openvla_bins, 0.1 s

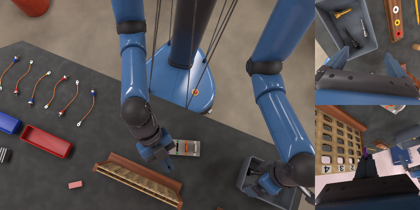R 33 188 650, 40 76 51, 85 -52 12, 5. L 325 243 679, -3 43 90, -79 54 -28, 94. Camera 855, 0 -21 -98

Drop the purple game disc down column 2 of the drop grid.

126 132 118 129 125 115 0 128 128 128 128 128 128 255
